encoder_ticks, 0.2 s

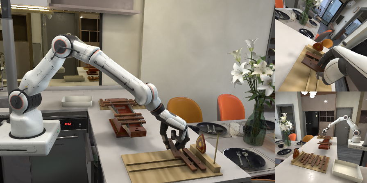R joints 20 34 87 23 28 -49, 772 -191 95, 4 1 -100, 100 -4 4, 19, tips 22 47 176, 34 87 178, 9 88 178, -14 58 83, -30 58 75. Torso joints 585. Base. Camera 476 -1143 589, 12 96 -24, 99 -11 5
2279,2438,3038,2314,2362,1488,19,22,47,176,34,87,178,9,88,178,-14,58,83,-30,58,75,585,0,0,2048

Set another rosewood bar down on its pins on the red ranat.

2243,2381,3073,2121,2345,1772,4,23,71,168,32,75,174,9,76,173,-15,59,80,-30,58,73,585,0,0,2048
